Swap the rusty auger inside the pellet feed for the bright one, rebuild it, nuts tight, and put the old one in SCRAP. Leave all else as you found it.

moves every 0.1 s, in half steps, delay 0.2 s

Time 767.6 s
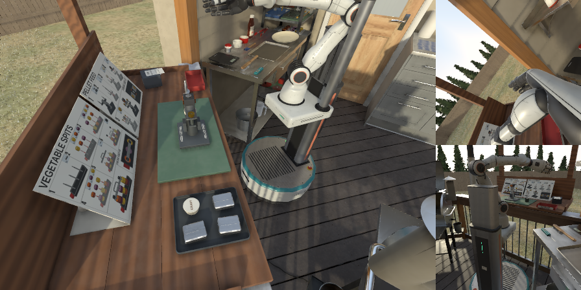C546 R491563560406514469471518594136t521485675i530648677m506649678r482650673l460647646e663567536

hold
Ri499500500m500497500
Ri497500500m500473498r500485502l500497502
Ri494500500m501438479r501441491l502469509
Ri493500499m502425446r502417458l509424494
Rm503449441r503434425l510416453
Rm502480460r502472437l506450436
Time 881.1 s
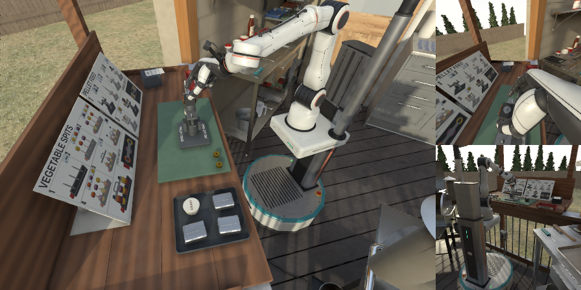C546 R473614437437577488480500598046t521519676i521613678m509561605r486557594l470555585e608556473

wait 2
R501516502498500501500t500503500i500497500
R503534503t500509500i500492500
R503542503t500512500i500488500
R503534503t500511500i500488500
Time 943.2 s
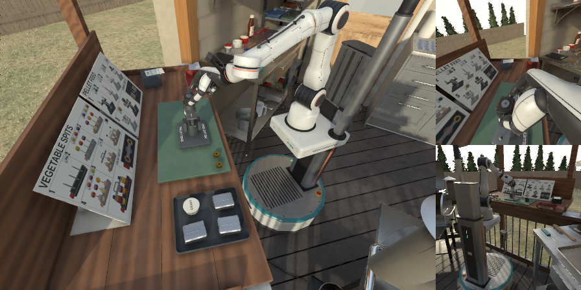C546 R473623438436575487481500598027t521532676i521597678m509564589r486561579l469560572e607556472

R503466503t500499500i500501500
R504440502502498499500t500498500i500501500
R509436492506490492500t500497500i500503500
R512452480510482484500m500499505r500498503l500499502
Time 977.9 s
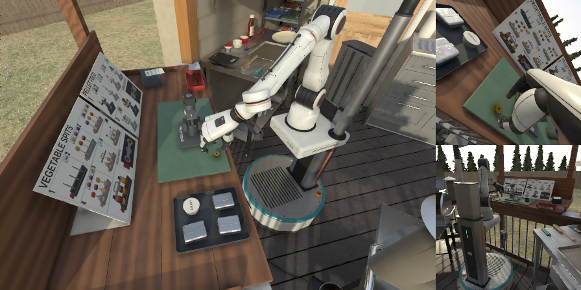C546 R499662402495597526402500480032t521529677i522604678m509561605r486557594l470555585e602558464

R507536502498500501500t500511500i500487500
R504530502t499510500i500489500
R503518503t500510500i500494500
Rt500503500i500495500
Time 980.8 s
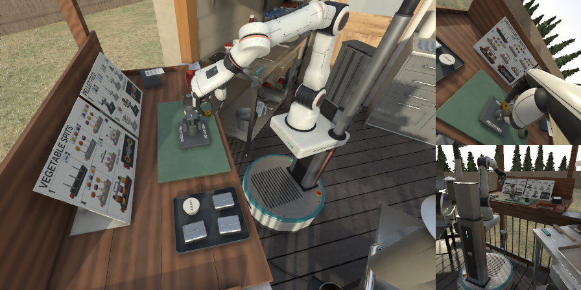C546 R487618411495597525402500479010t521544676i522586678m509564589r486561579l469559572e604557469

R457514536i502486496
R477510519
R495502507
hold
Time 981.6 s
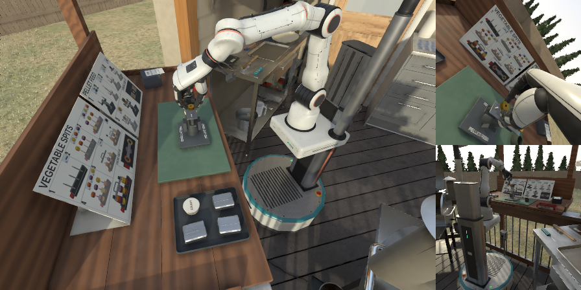C546 R475620420495597525402500479010t521544676i522586678m509564589r486561579l469559572e599558469

Rl501500501
R501500502
R500512503
R501524504
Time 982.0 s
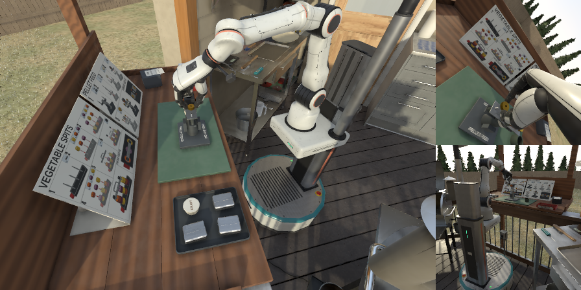C546 R475620420495597525402500479011t521543676i522587678m509564589r486561580l469559573e599558469

R501528504
R500520503
R501518502
R501516502
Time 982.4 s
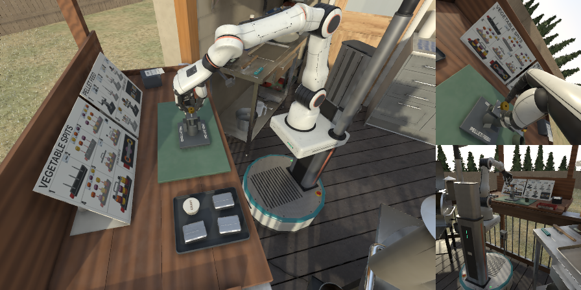C546 R475626421495597525402500479011t521543676i522587678m509564589r486561580l469559573e599558469

R501510502m500500501
R503502503
hold
hold
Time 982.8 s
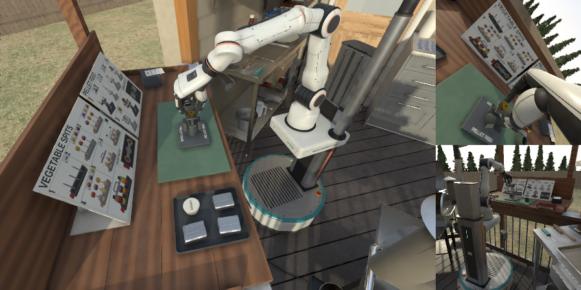C546 R475628421495597525402500480011t520543677i522587678m510564590r486561580l469559573e599558469

Rt501505499i501495499
Rt500502500i500498500
Rt500499500i500501500
R501498502t500499500i500501500
Rt500498500i500502500
Rt500498500i499502500
Rt500495500i499506500m500499502r500499502l500499502
Rt501492500i500510500m500497505r500498506l499500504
Ri500508500m500499504r500499505l501497507
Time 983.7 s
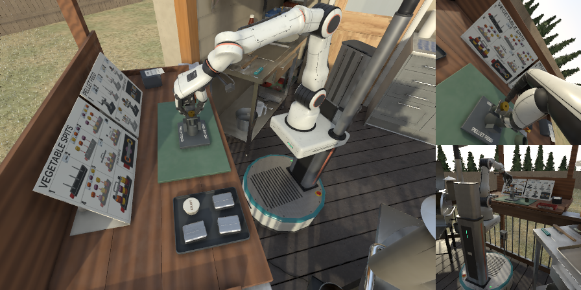C546 R475628421495597525402500479016t520540677i522590678m510564590r486561581l469559573e599558469

Ri500505500m499500510r500496505l500499505
Rm499500509r500497505l502497505
Rm500500508r500498504l501498504
R506498498r500500503l501499504
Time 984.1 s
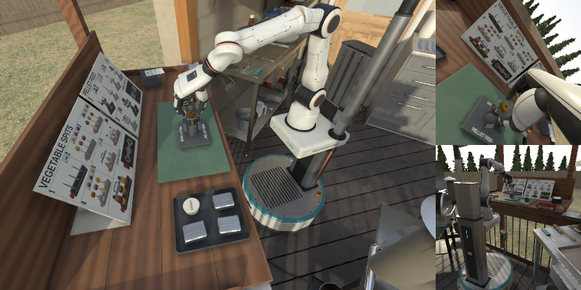C546 R475628421495597525402500479026t521533677i522600678m509562600r486557588l469557580e599558469

R530498480m500500502r500501502
R549498472r500501502
R531498518r500501502
R494500565502500499500
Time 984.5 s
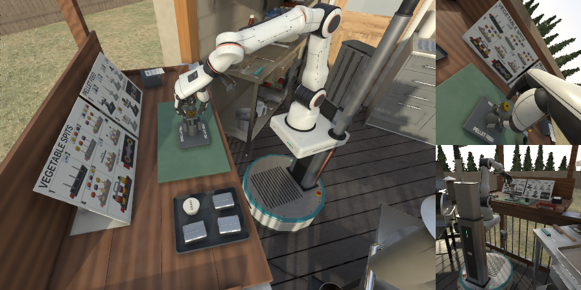C546 R478628418495597525402500479027t521533677i522600678m509561605r486556592l470555584e602557469

R461500541
R456500479i499492499
R500498448
R550500463i500499500
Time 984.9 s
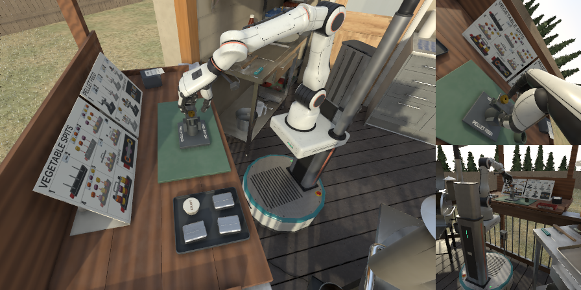C546 R475628421495597525402500479027t521532677i522601678m509561605r486557594l470556585e599558469

R540496526
R499496571
R460500539
R454500479i499491499
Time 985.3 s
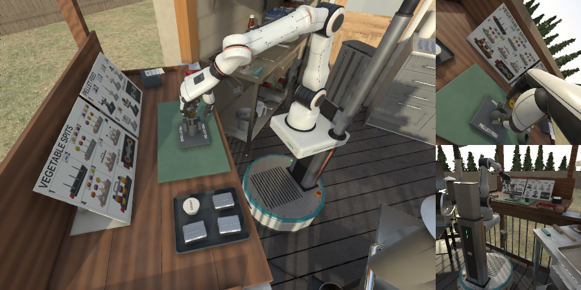C546 R480628420494596526402499479031t521532677i522607679m509561605r486557594l470556585e604557471

R499502449i499498500
R550500466i500499500
R545494525
R501496570
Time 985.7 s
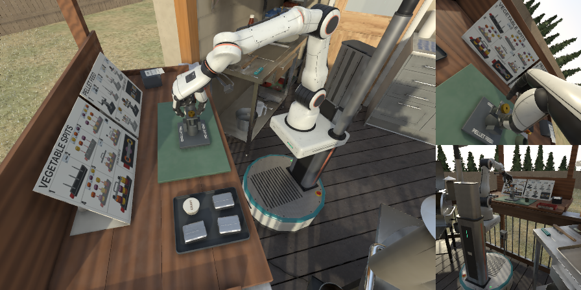C546 R477629417496597526402501480027t521533677i521600678m509561605r486557594l470556585e601558468

R460502539
R453502482i499491499
R499500449
R549500465i500499500
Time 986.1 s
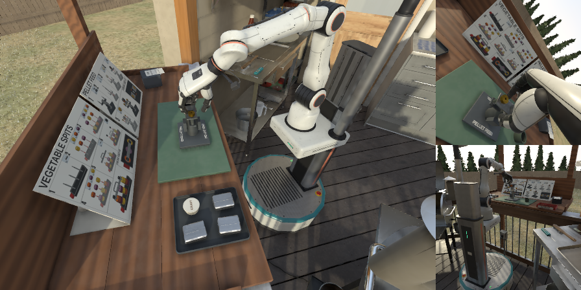C546 R475628421495597525402500479027t521533677i521600678m509561605r486557594l470556585e599558469

R542494525
R499498571i500500499
R459502542i499497499
R455502480i499491499
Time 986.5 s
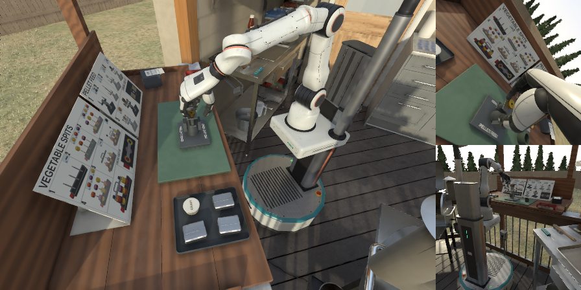C546 R480628422494596526402499479030t521533677i522607679m509561605r486557594l470556585e604557471

R499500449i500497500
R550500466i500499500
R542494525
R498498569
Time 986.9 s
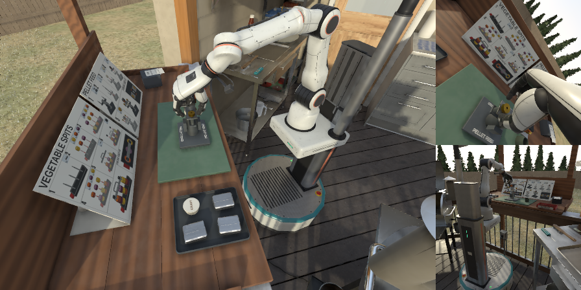C546 R479628416495596526402501480027t521533677i522600678m509561605r486557594l470556585e601558469

R459502542
R455502483i499491499
R499500449i500498500
R549500465
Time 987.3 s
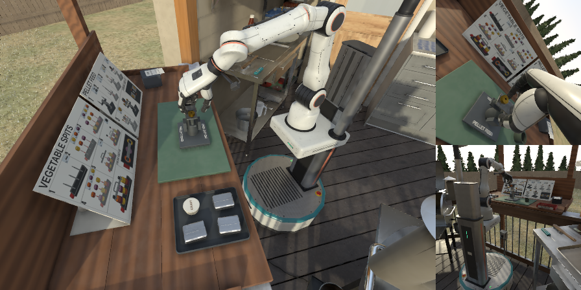C546 R475628421495597525402500479027t521533677i521600678m509561605r486557594l470556585e599558469

R540496526
R499498571
R460502539
R453502482i499491499
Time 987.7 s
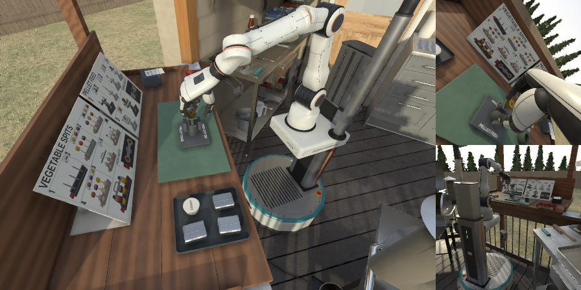C546 R480628422494596526402499479031t521533677i522608679m509561605r486557594l470556585e604557471

R500500450
R550500466i500499500
R542494525
R497498571
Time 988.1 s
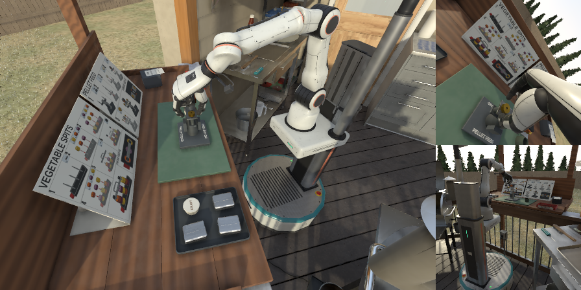C546 R477629417496597526402501480027t521533677i521600678m509561605r486557594l470556585e601558469

R458502540i499497499
R455502480i499491499
R502500449i500498500
R549500465
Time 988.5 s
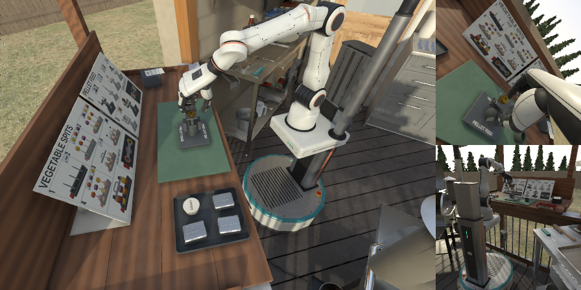C546 R476628423495597525402500479027t521533677i522601678m509561605r486557594l470556585e599558469

R542496525
R499498571
R459502542i499497499
R453502482i499491498
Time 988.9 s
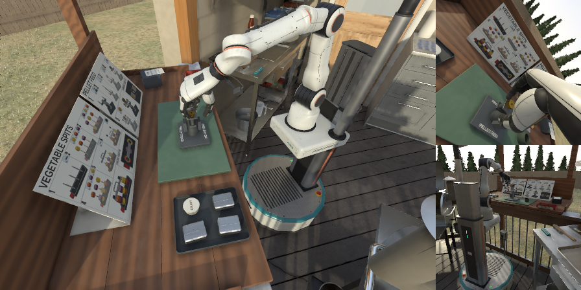C546 R481628420494596526402499479030t521532677i523607679m509561605r486557594l470556585e604557471

R499500449
R549500465i499500500
R540496526i500501501
R501498572
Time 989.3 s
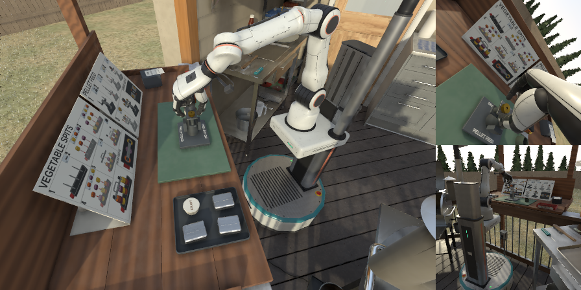C546 R477629417496597526402501480026t521533677i521599678m509561605r486557594l470556585e601558469

R470502546
R465502490i500491499
R476500471i500497499
R490500488
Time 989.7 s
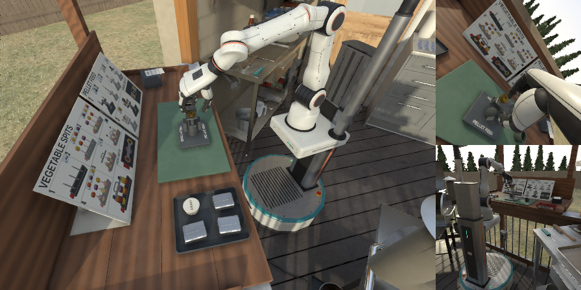C546 R477628423495597525402500479028t521533677i522602679m509561605r486557594l470556585e600558470

hold
hold
hold
hold
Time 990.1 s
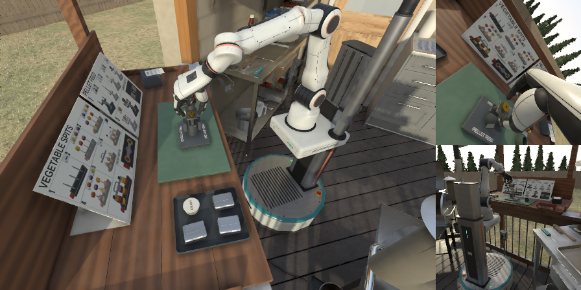C546 R475629420495597526402500479027t521533677i522600678m509561605r486557594l470556585e598558468

R530498483
R552500475498502501500
R532498520
R494498568
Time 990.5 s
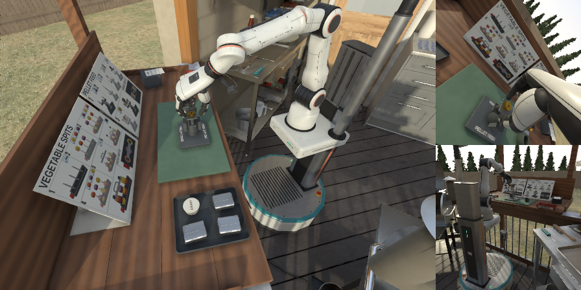C546 R480629417495597525402500480027t521533677i522600678m509561605r486557594l470556585e602557469

R462500539
R458500478i499492499
R499500446i500498500
R549500465
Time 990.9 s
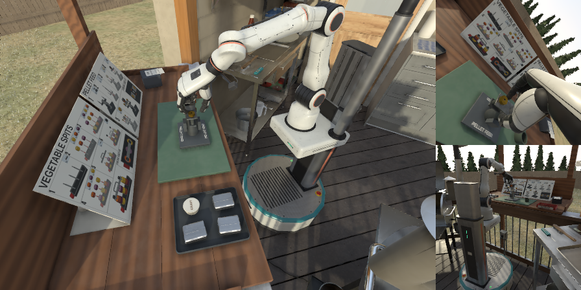C546 R475629421495597525402500480027t521533677i521600678m509561605r486557594l470556585e599558469

R542494525i500500501
R501496570i499500500
R461502541i499496499
R455500480i500491498
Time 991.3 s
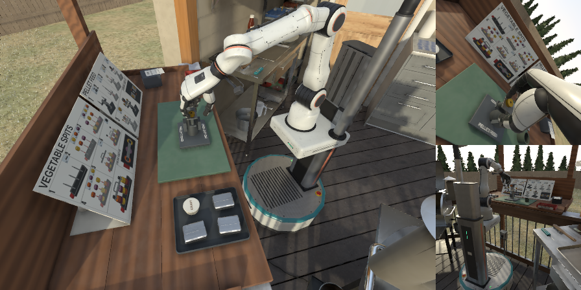C546 R480628423494597525402499480030t521533677i521607679m509561605r486557594l470556585e604557471

R499500449i500498500
R550500463
R543496524
R499496571
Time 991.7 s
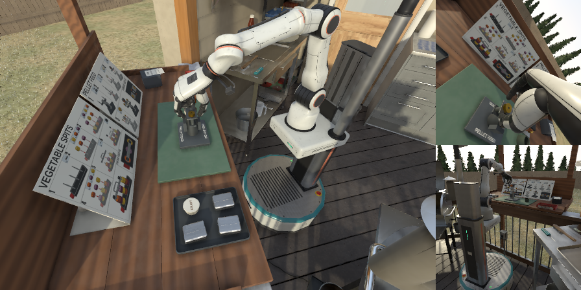C546 R479629416495597525402500480027t521533677i521600678m509561605r486557594l470556585e601557469

R459502542i499496499
R455500480i500491499
R499500449i500498500
R549500465
